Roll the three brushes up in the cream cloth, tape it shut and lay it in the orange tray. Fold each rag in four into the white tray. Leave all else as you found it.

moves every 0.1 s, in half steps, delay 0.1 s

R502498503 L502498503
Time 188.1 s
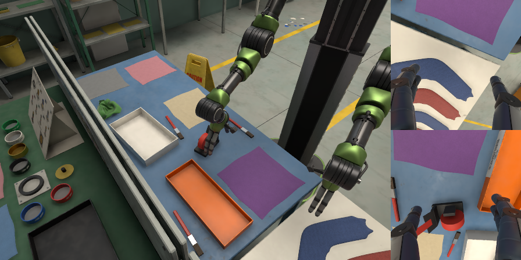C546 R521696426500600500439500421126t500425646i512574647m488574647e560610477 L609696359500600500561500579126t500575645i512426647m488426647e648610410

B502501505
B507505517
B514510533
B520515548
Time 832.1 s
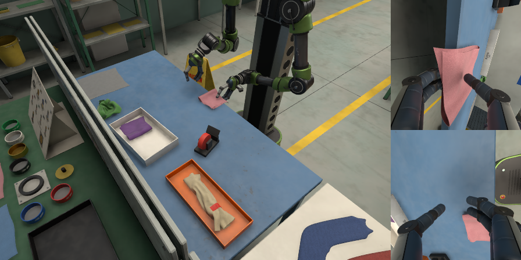C546 R492706560477596486582527550039t500471645i512528646m488528646e556695645 L532731543431551448460414469029t500523646i512477647m488478647e637691521

L504498502t500491497i500507498m500507498
L504498502t500495500i500505500m500505500
L504498502t500497501
L504498502t500499502i500503501m500503501
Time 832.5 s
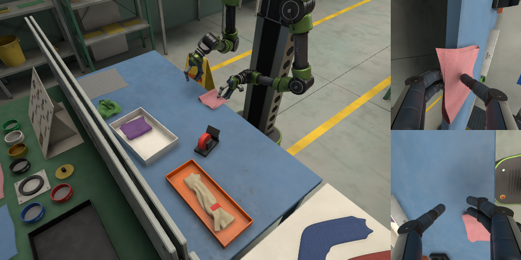C546 R492706560477596486582527550039t500471645i512528646m488528646e556695645 L533731544431551448460414469015t500515644i512483646m488483646e637691520

L505498504t500497500i500505500m500504500
Lt500499500i500501500m500501500
Lt500494498i500505499m500504499
Lt500498500i500502500m500503500
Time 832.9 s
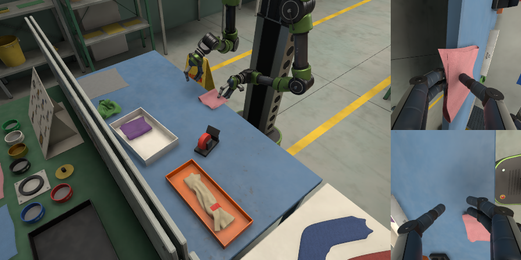C546 R492706560477596486582527550039t500471645i512528646m488528646e556695645 L534730544431551448460414469010t500514645i512487647m488487646e637691520

L501500502t500496499i500504499m500503499
Lt500492496i500508497m500507497
Lt500485493i500512495m500512495
L503500501i500512495
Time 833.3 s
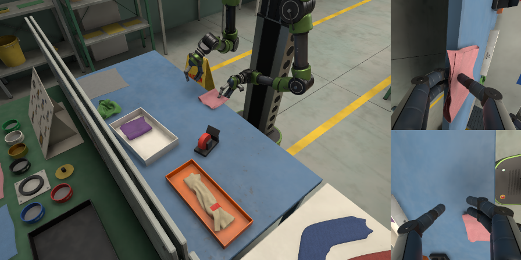C546 R492706560477596486582527550039t500471645i512528646m488528646e556695645 L534730544431551448460414469003t500510644i512490646m488490646e637691520

hold
Li500510496
L501500502
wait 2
L501494502
L500484500
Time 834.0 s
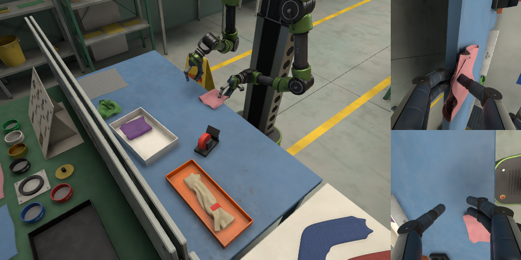C546 R492706560477596486582527550039t500471645i512528646m488528646e556695645 L534730544431550448460414470001t500509644i512492645m488491645e637691520

L499468498
L498450497
L496434493501500497500
L492422491
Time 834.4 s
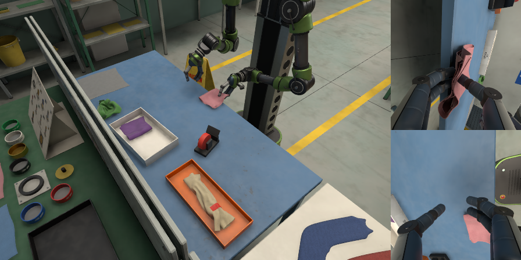C546 R492706560477596486582527550039t500471645i512528646m488528646e556695645 L534726544431551448459414469000t500509644i512491646m488492645e638690519

L487418487502500496500
L484418482
L479422478502500496500
L474424474504500495500
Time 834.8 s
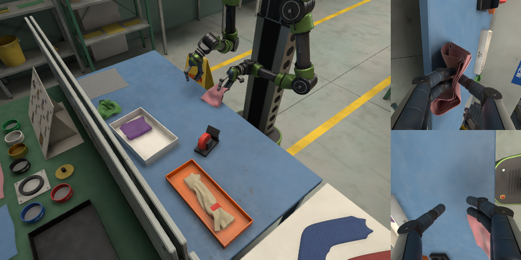C546 R492706560477596486582527550039t500471645i512528646m488528646e556695645 L532713542432553449457415468000t500509644i512491646m488492645e641690519

L469428470504500495500
L466430465504500495500
L463436460504500495500
L459444457504500495500
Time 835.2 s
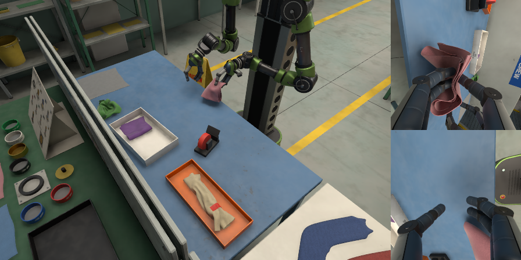C546 R492706560477596486582527550039t500471645i512528646m488528646e556695645 L527702537434556450455417466000t500509644i512491646m488492645e643690524

L456452452504500495500t500487494
L452458450502500496500
L449462445502500496500
L446468444503498498500
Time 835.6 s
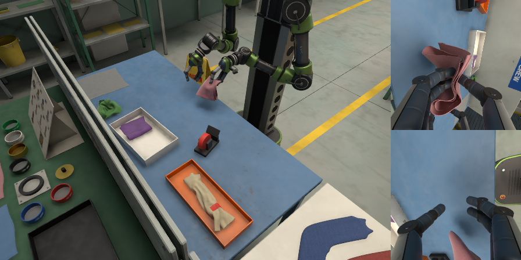C546 R492706560477596486582527550039t500471645i512528646m488528646e556695645 L520693530436560452452420464000t500509644i512491646m488492645e642692532

L445470443505498497500
L445474443
L444478441502498496500
L444484441502498496500
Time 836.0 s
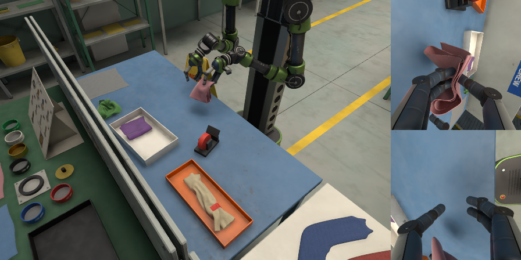C546 R492706560477596486582527550039t500471645i512528646m488528646e556695645 L510687519438563453450422461000t500509644i512491646m488492645e633695540

L442488442
L442492442502498499500
L441494440502498499500
L441496440501498497500
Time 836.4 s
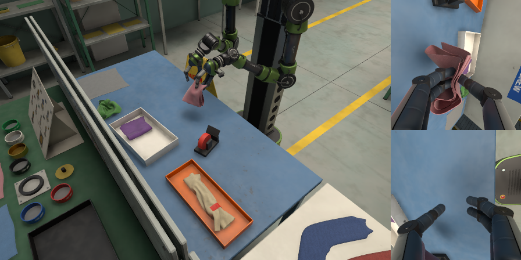C546 R492706560477596486582527550039t500471645i512528646m488528646e556695645 L499685508440565453449424460000t500509644i512491646m488492645e621696543

L441496440502498496500
L441498440
R501498502 L441496440502498499500
L442498442502498499500
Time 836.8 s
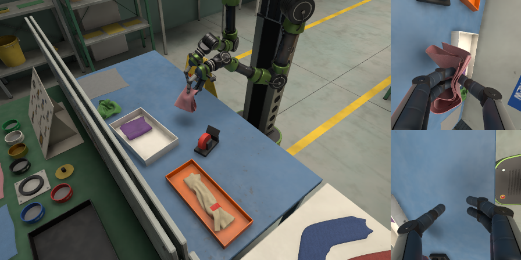C546 R492706560477596486582527550039t500471645i512528646m488528646e556695645 L489685498442567453448426458000t500509644i512491646m488492645e608696542

L442496442502498499500
L441498440502498499500
L443498439502498499500
L441498440502498499500
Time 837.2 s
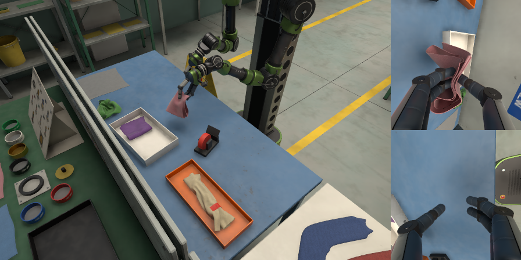C546 R491706560477596486582527550039t500471645i512528646m488528646e556695645 L479685487443568453447427457000t500509644i512491646m488492645e597695538

L441496440501498497500
L441498440502498496500
L442498442
L442502442502498499500
